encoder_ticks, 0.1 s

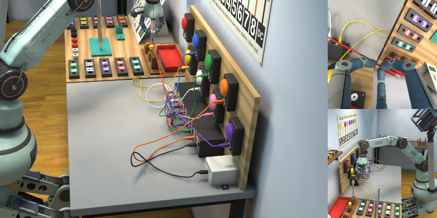R joints -31 32 53 -1 80 -54, 528 329 232, 2 13 -99, 10 99 13, 11, tips 0 -24 135, 8 0 135, -8 1 135. Torso joints 105. Base. Camera 202 -1495 988, 18 84 -52, 98 -19 4
1690,2413,2648,2039,2959,1437,11,0,-24,135,8,0,135,-8,1,135,105,0,0,2048

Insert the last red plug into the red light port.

1690,2417,2639,2039,2961,1439,8,0,-24,135,-6,-1,126,6,-1,127,105,0,0,2048
